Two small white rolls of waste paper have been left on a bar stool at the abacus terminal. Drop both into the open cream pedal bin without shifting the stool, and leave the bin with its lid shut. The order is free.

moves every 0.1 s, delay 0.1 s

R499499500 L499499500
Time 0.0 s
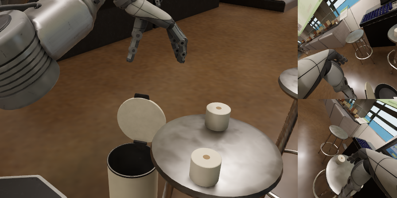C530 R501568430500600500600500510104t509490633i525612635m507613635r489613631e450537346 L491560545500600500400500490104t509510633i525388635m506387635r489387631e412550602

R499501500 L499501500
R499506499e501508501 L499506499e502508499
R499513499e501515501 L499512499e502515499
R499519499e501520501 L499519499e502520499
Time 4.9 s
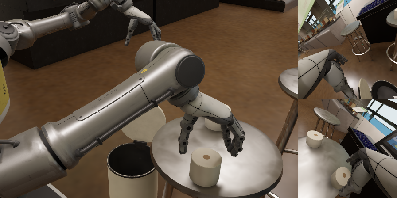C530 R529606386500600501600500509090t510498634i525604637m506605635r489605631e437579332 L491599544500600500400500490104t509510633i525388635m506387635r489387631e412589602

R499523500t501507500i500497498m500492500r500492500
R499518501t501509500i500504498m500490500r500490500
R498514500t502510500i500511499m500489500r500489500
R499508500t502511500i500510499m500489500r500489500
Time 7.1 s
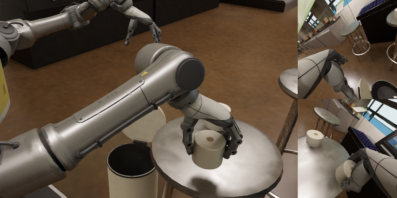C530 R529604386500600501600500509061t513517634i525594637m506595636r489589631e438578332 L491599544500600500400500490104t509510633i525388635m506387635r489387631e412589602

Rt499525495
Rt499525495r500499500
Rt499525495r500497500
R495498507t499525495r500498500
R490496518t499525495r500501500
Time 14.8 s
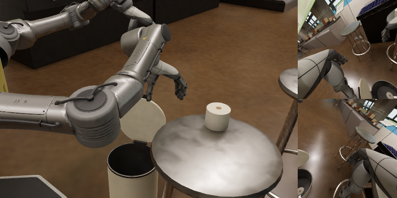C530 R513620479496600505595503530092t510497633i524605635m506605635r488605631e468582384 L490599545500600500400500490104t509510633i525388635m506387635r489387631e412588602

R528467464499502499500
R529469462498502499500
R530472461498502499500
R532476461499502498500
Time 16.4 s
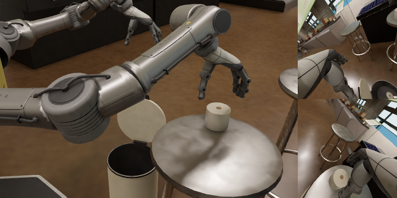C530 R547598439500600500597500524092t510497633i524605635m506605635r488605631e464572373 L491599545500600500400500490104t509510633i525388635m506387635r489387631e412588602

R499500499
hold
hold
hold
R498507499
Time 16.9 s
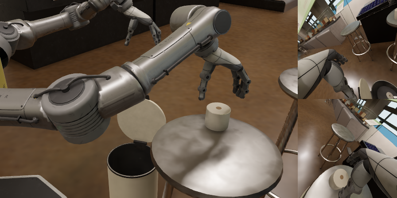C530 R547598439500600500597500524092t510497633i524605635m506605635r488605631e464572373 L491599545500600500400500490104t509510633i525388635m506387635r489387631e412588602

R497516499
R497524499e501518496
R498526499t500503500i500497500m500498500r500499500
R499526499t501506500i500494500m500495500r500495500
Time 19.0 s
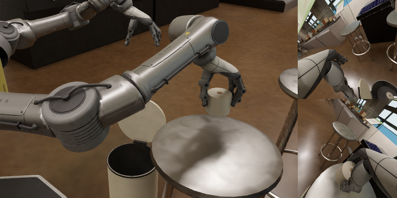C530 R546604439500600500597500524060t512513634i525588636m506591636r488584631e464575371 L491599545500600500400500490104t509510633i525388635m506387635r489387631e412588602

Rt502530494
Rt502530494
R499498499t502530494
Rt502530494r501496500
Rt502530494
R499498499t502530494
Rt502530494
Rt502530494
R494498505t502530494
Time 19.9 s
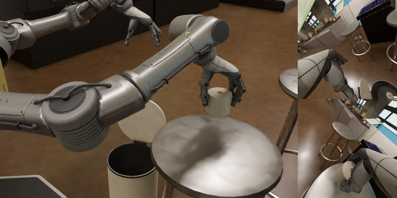C530 R546603439500600500597500524060t512513634i525588636m506591636r489584631e464575371 L491599545500600500400500490104t509510633i525388635m506387635r489387631e412588602

R488498516500499500500t502530494
R480497529500498500500t502530494
R474498539501497500500t501530494
R470501545501496500500t501530494
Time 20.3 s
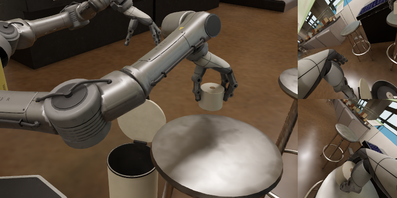C530 R539603449500600500596500527060t512513634i525588636m506591636r489584631e465574374 L491599545500600500400500490104t509510633i525388635m506387635r489387631e412588602

R468505547501496500500t501530494e506506520
R467509547502496501500t501530494
R468513545502496501500t501530494
R469517543501496500500t501530494
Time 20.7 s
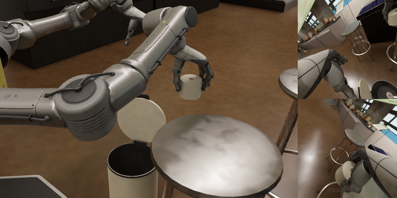C530 R526607469500600502595499532060t512513634i525588636m506591636r489584631e467576382 L491599545500600500400500490104t509510633i525388635m506387635r489387631e412588602

R469522543501496500500t501530494
R469526542502496501500t501530494
R471530539502495501500t501530494
R472533536502496500500t501530494
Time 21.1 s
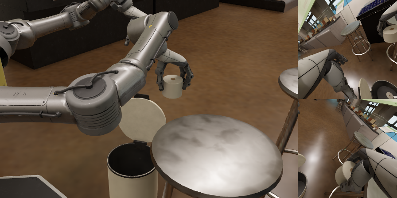C530 R516616485499600504593499537060t512513634i525588636m506591636r489584631e469579389 L491599545500600500400500490104t509510633i525388635m506387635r489387631e412588602

R473536534502496500500t501530494i498483497e503526522
R474540532502496500500t501530494
R476542530502496500500t501530494
R477543528502496500500t501530494
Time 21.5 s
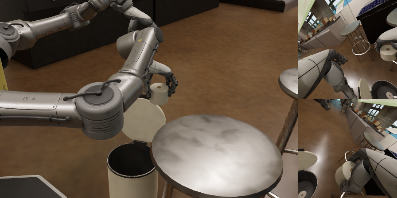C530 R504634501499600506590498543060t512513634i525588635m506591636r489584631e470591400 L491599545500600500400500490104t509510633i525388635m506387635r489387631e412588602

R478545525501496500500t501530494
R479547523501496500500t501530494
R480548522502497500500t501530494e494535518
R481549520502497500500t501530494
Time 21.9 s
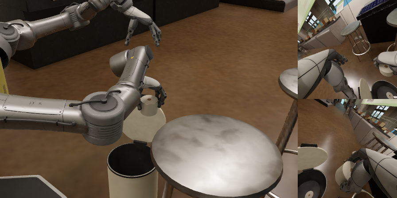C530 R495654512498600507588498547060t512513634i525588635m506591636r489584631e469603408 L491599545500600500400500490104t509510633i525388635m506387635r489387631e412588602

R482551519502496500500t501530494
R484552516502496500500t501530494
R485553514502497500500t501530494
R486553512501497500500t501530494
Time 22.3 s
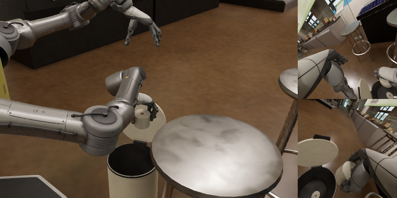C530 R489676519497600509585497552060t512513634i525588635m506591636r489584631e465616414 L491599545500600500400500490104t509510633i525388635m506387635r489387631e412588602

R487554511501497499500t501530494e486534512
R488555510502496499500t501530494e484536511
R489556508502496500500t501530494e483535510
R491555505502497500500t501530494
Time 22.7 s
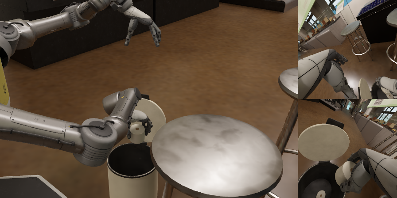C530 R484699524497599511582497556060t512513634i525588635m506591636r489584631e459629419 L491599545500600500400500490104t509510633i525388635m506387635r489387631e412588602

R491555504502497500500t501530494
R492553503502497499500t501530494
R494549501501497499500t501530494
R496541499501498499500t500516498i499492499m500495499r500498500
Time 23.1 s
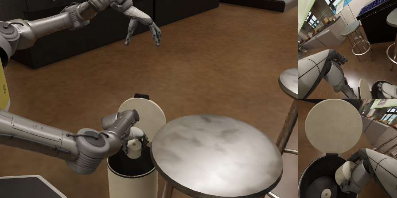C530 R480722526496599512580496560060t512513634i525588635m506591636r489584631e452640424 L491599545500600500400500490104t509510633i525388635m506387635r489387631e412588602

R498531498t500501500i500500501m500499500r500500501
R499520498501499500500t500499500i500501500m500501500r500501500
hold
Rt500501500i500501500m500501500r500501499
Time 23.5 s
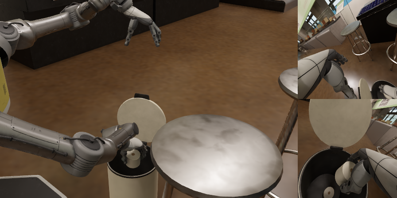C530 R479731526496599513579496562064t512510634i525589636m506592636r488585632e449644426 L491599545500600500400500490104t509510633i525388635m506387635r489387631e412588602

Rt500499500i500501500m500501500r500502500
R500499499t499496500i500505500m500505500r500505500
Rt499492500i500507500m500508500r500512500
Rt499491500i500510500m500510500r500514500
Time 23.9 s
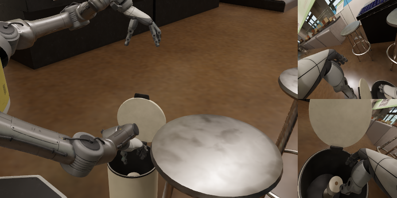C530 R480731526496599513579495561073t511507634i525594636m506598636r488592632e449644426 L491599545500600500400500490104t509510633i525388635m506387635r489387631e412588602

Rt499491500i500510500m500510500r500513500
Rt499494500r500508500
Rm500502500
R499492500500500499500t500497500i500503500m500502500r500503500
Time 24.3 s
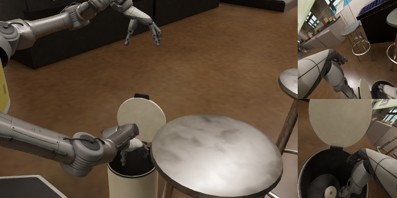C530 R480731526496599513579495561092t510497634i525604636m507607636r488605632e449644426 L491599545500600500400500490104t509510633i525388635m506387635r489387631e412588602

R499480501500498499500t499495500i500506500m500505500r500506500e505495494
R500466503501496498500t499493499i499504500m500506499r500508500
R500455504501495497500i500504499
R500447506502495496500i500503499
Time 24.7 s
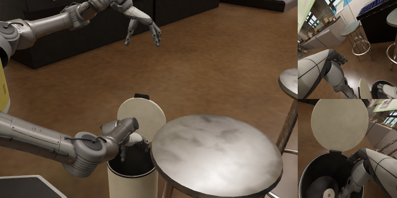C530 R480719527499599514576492565104t509491633i525610636m507613635r488613632e453639422 L491599545500600500400500490104t509510633i525388635m506387635r489387631e412588602

R499444507502494496500
R500444508502493496500
R501444509501493496500e514471497
R501444511502493495500
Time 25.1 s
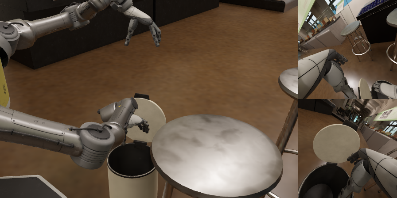C530 R480696531504599516569486571104t509490633i525613635m507613635r488613632e460627419 L491599545500600500400500490104t509510633i525388635m506387635r489387631e412588602

R502445513502492494500
R502447517503490494500
R503449522503489493500
R504455529504488492500e504475517
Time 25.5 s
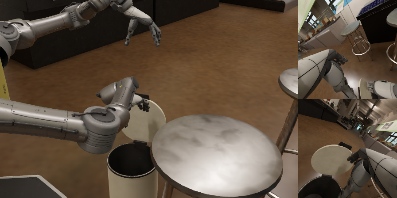C530 R482674538510597521557477579104t509490633i525613635m507613635r488613632e464614422 L491599545500600500400500490104t509510633i525388635m506387635r489387631e412588602

R504464537504486491500e499480526
R503476542504486491500
R503489542504488491500
R502499537504491493500e490489536
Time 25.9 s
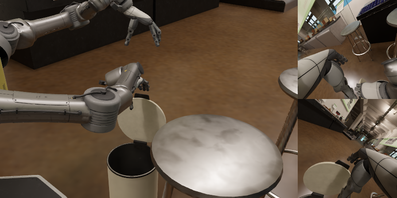C530 R484664555518594528538467587104t509490633i525613635m507613635r488613632e463607434 L491599545500600500400500490104t509510633i525388635m506387635r489387631e412588602

R501502529503494495500e490486532
R501501518502496496500e492489523
R500500508e495496511
Re498501504
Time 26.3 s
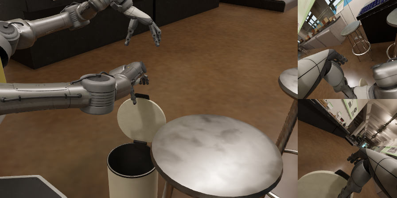C530 R485665564521593531530464588104t509490633i525613635m507613635r488613632e460602443 L491599545500600500400500490104t509510633i525388635m506387635r489387631e412588602

hold
hold
R498509498
R498520498499500500500
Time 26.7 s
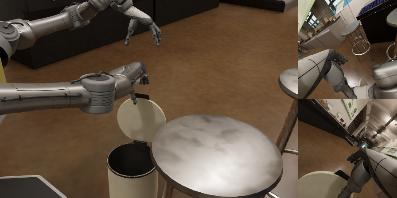C530 R485666564521593531530463588104t509490633i525613635m507613635r488613632e460603443 L490599545500600500400500490104t509510633i525388635m506387635r489387631e412588602

R497530497498500501500
R496533493497501501500
R494528481497501500500
R491518470497501500500
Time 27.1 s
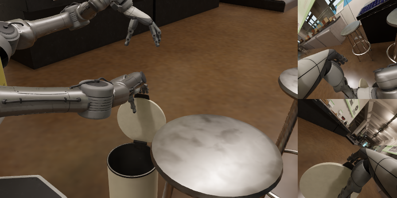C530 R484679561520594528531467589104t509490633i525613635m507613635r488613632e458609443 L491599545500600500400500490104t509510633i525388635m506387635r489387631e412588602

R489508462497501500500
R488503459497501501500
R488500458497500501500
R487501458497500501500i500499500e509505461
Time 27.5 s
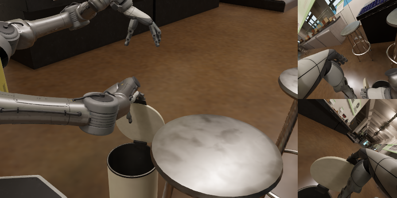C530 R480681545520595525532470590104t509490633i525613635m507613635r488613632e463612427 L491599545500600500400500490104t509510633i525388635m506387635r489387631e412588602

R487504458497500501500
R488507458497501501500
R488506459496501501500
R488502460496500502500
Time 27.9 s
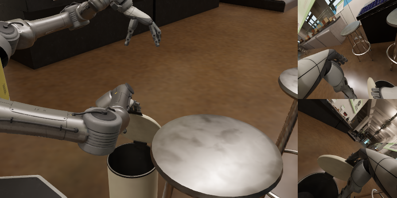C530 R475684528520596521533473590104t509490633i525612635m507613635r488613632e465615412 L491599545500600500400500490104t509510633i525388635m506387635r489387631e412588602

R489490465496500502500
R492478471496500501500
R494470480497500501500
R496469487498500501500
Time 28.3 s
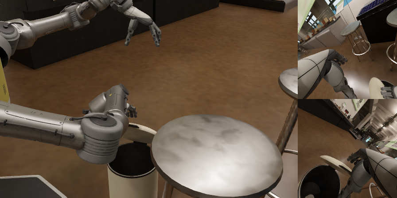C530 R471677516519597517534477591104t509490633i525612635m507613635r488613632e468608401 L491599545500600500400500490104t509510633i525388635m506387635r489387631e412588602

R497473493
R498479495498500501500
R498488497
hold
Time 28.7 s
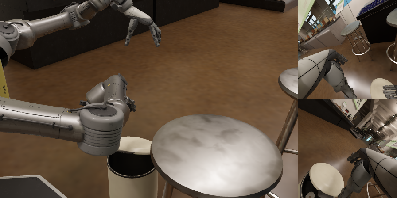C530 R471668513518597515534479592104t509490633i525612635m507613635r488613632e469601400 L491599545500600500400500490104t509510633i525388635m506387635r489387631e412588602

R499499499500500500500
hold
hold
hold
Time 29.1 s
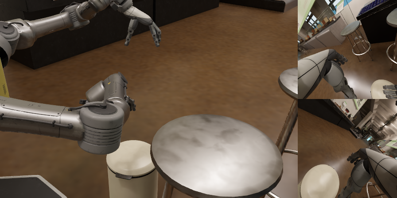C530 R471668513518597515534479592104t509490633i525612635m507613635r488613632e469601400 L491599545500600500400500490104t509510633i525388635m506387635r489387631e412588602

hold
hold
hold
hold
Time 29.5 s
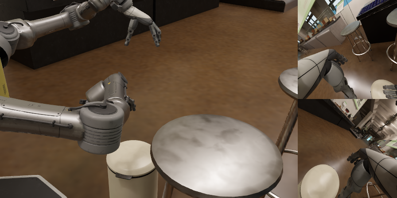C530 R471668513518597515534479592104t509490633i525612635m507613635r488613632e469601400 L491599545500600500400500490104t509510633i525388635m506387635r489387631e412588602

hold
hold
hold
hold
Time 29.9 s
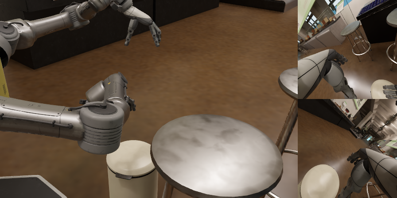C530 R471668513518597515534479592104t509490633i525612635m507613635r488613632e469601400 L491599545500600500400500490104t509510633i525388635m506387635r489387631e412588602

done
